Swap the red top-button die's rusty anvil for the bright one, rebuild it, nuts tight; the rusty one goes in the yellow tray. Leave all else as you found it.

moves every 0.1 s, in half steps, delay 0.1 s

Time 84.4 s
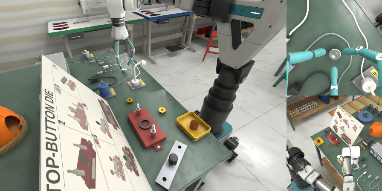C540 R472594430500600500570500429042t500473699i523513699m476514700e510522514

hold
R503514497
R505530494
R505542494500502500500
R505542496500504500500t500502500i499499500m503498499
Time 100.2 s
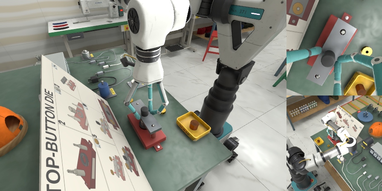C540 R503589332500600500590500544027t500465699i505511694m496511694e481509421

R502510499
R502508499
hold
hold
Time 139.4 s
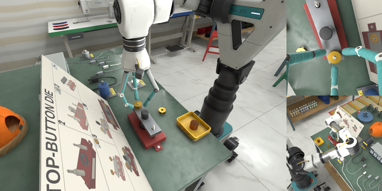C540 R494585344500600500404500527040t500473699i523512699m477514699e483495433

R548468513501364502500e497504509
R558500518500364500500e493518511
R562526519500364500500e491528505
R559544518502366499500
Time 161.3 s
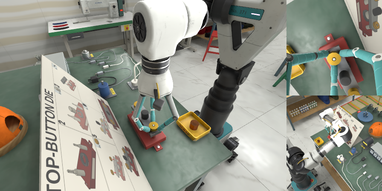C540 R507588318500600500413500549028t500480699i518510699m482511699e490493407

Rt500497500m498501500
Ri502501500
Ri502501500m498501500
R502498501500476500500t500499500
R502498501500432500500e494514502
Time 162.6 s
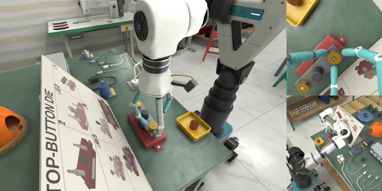C540 R507587319500600500439500421037t500476699i522512699m478512699e487501408

R504498501500356500500e492526502
R504498499500356500500
R502498499500354500500
R502498499501354502500e496522499
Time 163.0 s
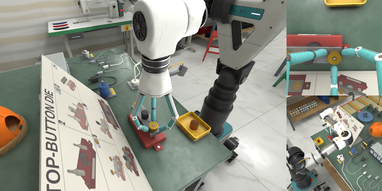C540 R507587319500600500517500401037t500476699i522512699m478512699e486506408

R502498499501356502500
R504498499501356502500e498518499
R504498499500356500500
R504500499500354500500e496518501
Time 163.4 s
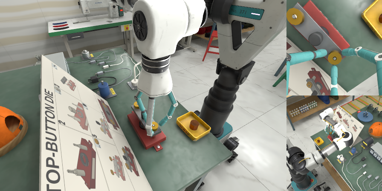C540 R507587319500600500578500438037t500476699i522513699m478512699e486508408

R502498501500354500500
R502498499500354500500
R502498499500356500500e498514501
R502500499500356500500
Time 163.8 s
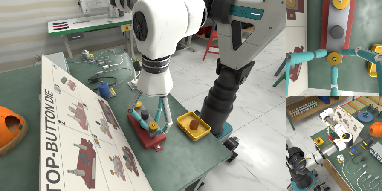C540 R507587319500600500599500516037t500476699i522513699m478512699e485511408

R502500499499356502500
R504500501499354502500e497516503
R504500499500354500500t500503500i497498500m504498500
R504500499500356500500
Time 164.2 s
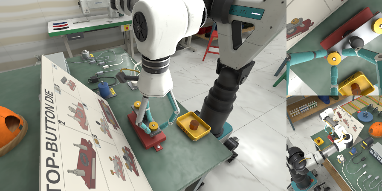C540 R507587319500600500555500583037t500476699i522513699m478512699e485513408

R504500499500382500500t500503500i497498500m504498500e498512501
R502500499500428500500t500503501i497498501m504498500
Rt500503501i497498501
R502498499500490500500t500499500i499500500m502499500
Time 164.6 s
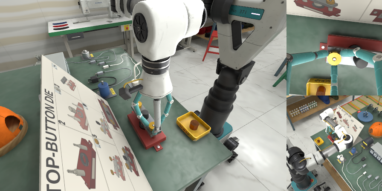C540 R507588319500600500487500599028t500480700i518510700m483510700e485515408

R502498499500522500500t500505498i492495497m509495497
R502498499500570500500t500512495i485491493m517491493
R502498499501618502500t500515495i480489492m521488491e501492502
R502498499501644502500i480490492
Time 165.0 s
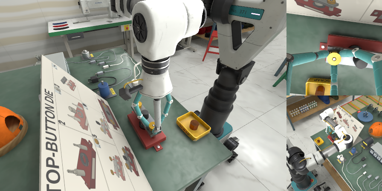C540 R507588319501600500506500600024t500482698i517508699m484510699e485515408

R502496499501654502500t500510497i484493494m515489494e501484504
R502498499500656500500t500511497i483492494m517489494
R502496499500658500500e501484504
R502498499500658500500t500513496i480491493m519487492
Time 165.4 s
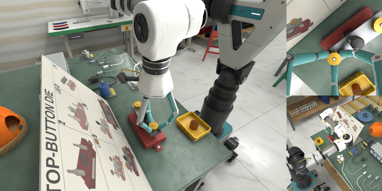C540 R507588318500600500580500560024t500482698i516509699m484509699e485512408

R502498499500658500500t500515495i478490491m522486491e502482501
R502498499500656500500t500516495i477489491m523485490
R502496499500656500500
R502496501500656500500e503484497
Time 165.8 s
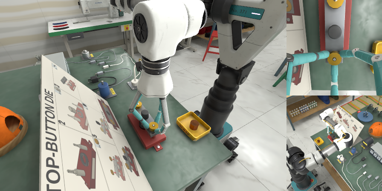C540 R507588318500600500599500486023t500482698i516509699m484509699e485510408

R502496499500658500500
R502496499500658500500e505478496
R502498499500658500500
R502498499500656500500e506478498
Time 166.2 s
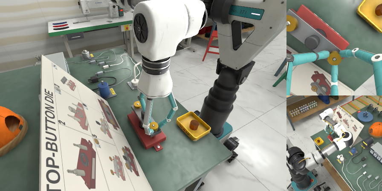C540 R507588319500600500541500409023t500482698i516509699m485509699e486506408

R502498499500656500500i476489491
R502498499500656500500e506474500
R502496499500658500500
R502496499500658500500
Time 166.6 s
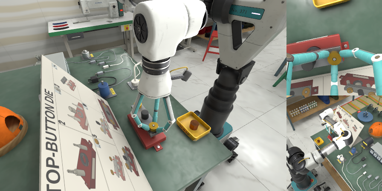C540 R507588319500600500465500406023t500482698i516509699m485509699e487503408

R502496499500658500500i476490491m522485490e506478500
R502498499500658500500
R502498499500656500500e509470502
R502498499500654500500
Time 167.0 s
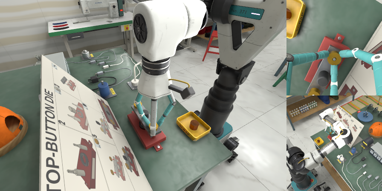C540 R507588319500600500402500481023t500482698i516509699m484508699e489498407

R502496499500626500500t500508498i488495496m512492496
R502496499500582500500t500501500i501500500m501500500
R502498499500540500500t500499500m499501500
Rt500499500i501501500
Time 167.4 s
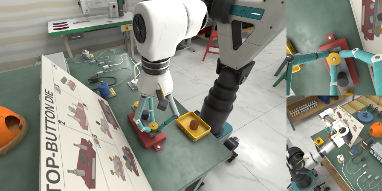C540 R507588319500600500409500542025t500481699i516509699m483509700e490495407

Rt500498500i501501500m499500500
R504498501t500498500i502502500m498501500
hold
Ri502501500m497501500
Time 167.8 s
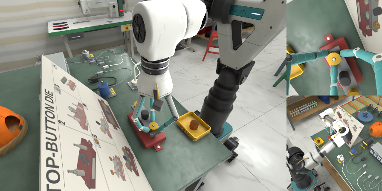C540 R507588319500600500412500548031t500478699i519511699m481511700e490495407

Rt500499500i502501500m498501500
Rt500498500m498501500
R502498499501474502500m499501500
R502498499501430502500e496514499
R502496499500388500500
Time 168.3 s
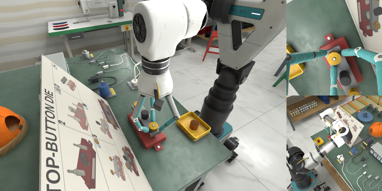C540 R507588319500600500409500542036t500476699i521512699m478512700e489496407

R502496499500362500500e490526503
R502496499500354500500
R504496499500352500500e491524505
R504498499500352500500
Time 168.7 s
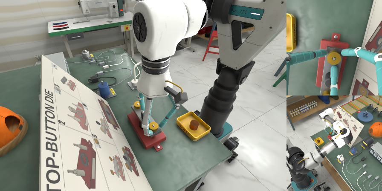C540 R507588319500600500402500478036t500476699i521512699m478512700e488499407

R502498499500350500500
R502498499500350500500e492526502
R502496499500350500500
R502498499500350500500
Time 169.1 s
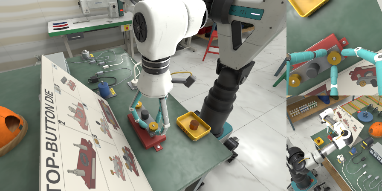C540 R507588319500600500452500412036t500476699i521512699m478512700e487503408

R502498499501350502500e494524502
R502500499500352500500
R504498499500352500500e496518501
R504498499500352500500
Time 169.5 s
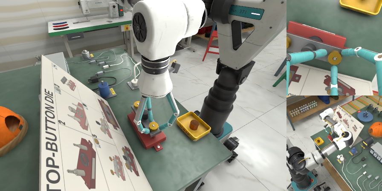C540 R507587319500600500545500411036t500476699i521512699m478512700e486508408

R502498499501350502500e498516499
R504498501501350502500
R504498501500350500500e497514503
R504498499500350500500
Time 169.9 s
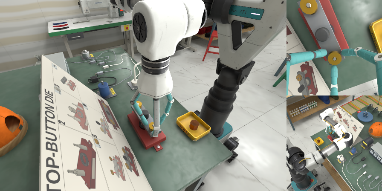C540 R507587319500600500594500465036t500476699i521512699m478512700e486510408

R502498499500350500500
R502498499498350501500e496518501
R502498499500352500500
R502500499500352500500
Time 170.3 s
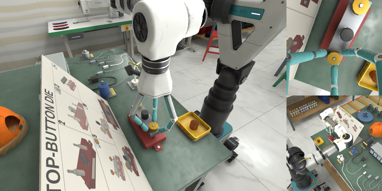C540 R507587319500600500588500548036t500476699i521512699m478512700e485512408

R502500499500352500500e498514501
R504500499498350501500t500504501i496498501m505498500
R502500501498350501500
R502500501501378502500t500504500i496498500m505497500e499510502
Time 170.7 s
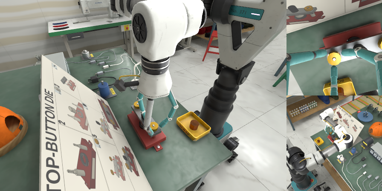C540 R507588318500600500512500599032t500478700i519511700m481511700e485515408

R502500499501426502500t500503499i496498499m503498499
Rt500510497i489493496m511494496
R504498499500488500500t500515495i483489493m519491493
R502498499500520500500m519491493
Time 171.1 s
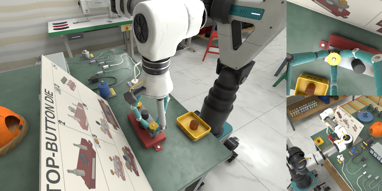C540 R507588319500600500470500595026t500480699i516510699m483509699e485516408

R502498499500570500500t500513496
R502498501500616500500i484490494e500496500
R502498499500644500500i482491494m516489494
R502498499500652500500e501486502
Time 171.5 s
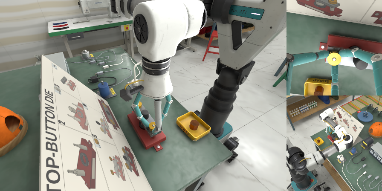C540 R507588319500600500498500600024t500482699i516508699m485511699e485516408

R502498499500654500500
R502498499500654500500t500514496i479491493m519487493
R502498499500656500500t500516495i477489491m521486491e502488499
R502498499500656500500t500518494i475488490m523485490
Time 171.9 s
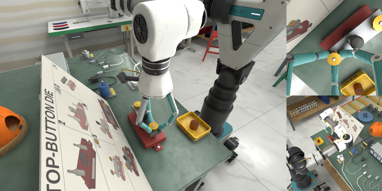C540 R507588319500600500582500557024t500482699i516509699m484510699e485513408

R502498499500656500500e502482501
R502498499500654500500i475487490
R502498499500654500500m523484490
R504498499500654500500e502482501
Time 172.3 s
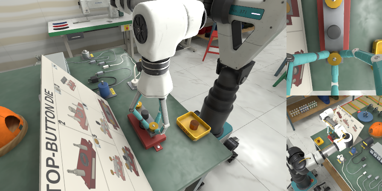C540 R507588319500600500596500472024t500482698i516509699m485510699e485510408

R502498499500656500500i474488490
R502498499500656500500
R502498499500656500500e504482499
R502498499500656500500
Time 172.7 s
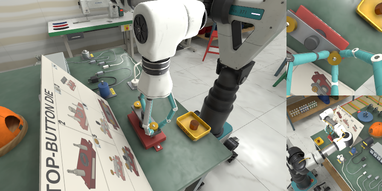C540 R507588319500600500539500408023t500482698i516509699m485510699e486507408

R502498499500656500500
R502498499500654500500e506478498
R502498499500654500500
R502498499500654500500
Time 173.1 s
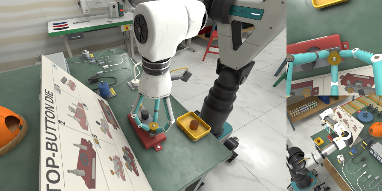C540 R507588319500600500454500411023t500482698i516509699m485510699e487503407

R502498499500656500500t500517495i473489489e508476498
R502498499500650500500
R502498499500638500500
R502498499500620500500e505480503
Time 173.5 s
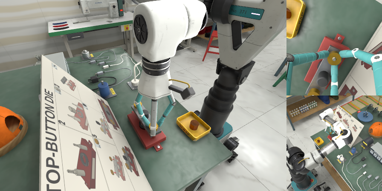C540 R507588319500600500405500468023t500482699i515509699m484510699e488500407

R502498499500602500500t500511497i481493494m516489494
R502498499500584500500
R502498499500568500500t500513496i480493493m517488493
R502498499500548500500t500515495i477492491m519486491
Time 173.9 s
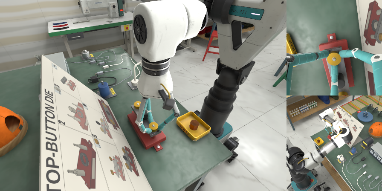C540 R507588319500600500405500530024t500482699i516509699m485510699e489497407

R502498499500528500500t500517495i474492490m521484491
Rt500517494i472492489m521482490
Ri471493489
Rm520481490
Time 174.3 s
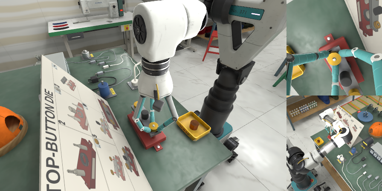C540 R507588319500600500413500550023t500482699i516507699m486511699e489496407

hold
Rt500513496i479494493m515485493
R502496499501498502500t500504499i492498498m505495498
R502496499501494502500t500499500i501500500m500501500
Rt500499500i501501500m499501500
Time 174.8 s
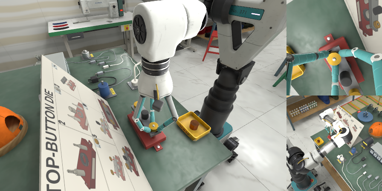C540 R507588319500600500413500549024t500481699i517507699m486511699e489496407

Rt500499500i501502500m499501500
Rt500498500i501502500m498501500
Rt500497500i502502500m498501500
Rm498501500
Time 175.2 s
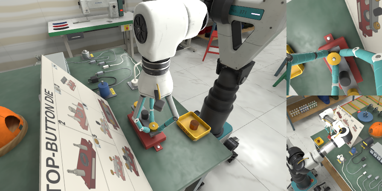C540 R507588319500600500412500547030t500478699i519509699m483513699e489496407

Ri502502500m497500500
R502488501t500495500i505504500m494501500
R500470506t500490500i509506500m489504500
R497440511t500485500i513508500m486506500e500470521
R493408519t500483500i514509500m485508500e505456530
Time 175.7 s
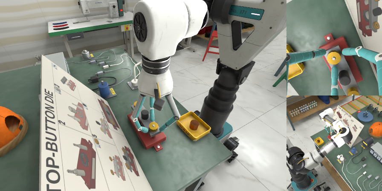C540 R507587319500600500412500547044t500471699i525514699m476515699e489496407

R492390523i511507500m489506500e507446538
R490384524
R492394521
R492412517
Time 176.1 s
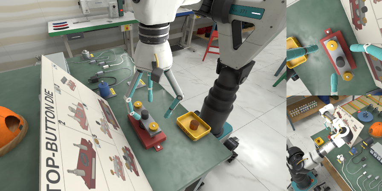C540 R505571322499600500412500547078t500455699i539523699m461523699e490487413

R495438512
R500466506
hold
hold
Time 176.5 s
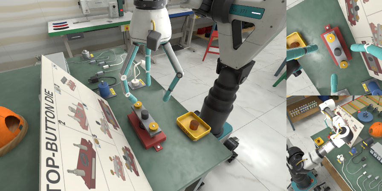C540 R504559325500600500412500547079t500454699i540523699m460523699e492483416

R502498499500500500500
hold
hold
hold
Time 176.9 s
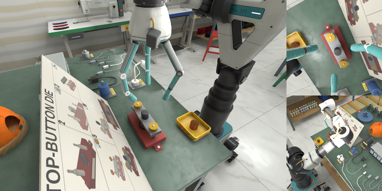C540 R504559325500600500412500547079t500454699i540523699m460523699e492482416

hold
hold
hold
hold
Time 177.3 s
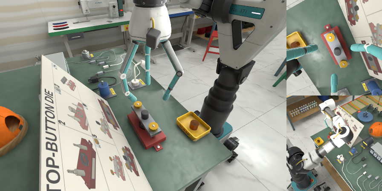C540 R504559325500600500412500547079t500454699i540523699m460523699e492483416

done
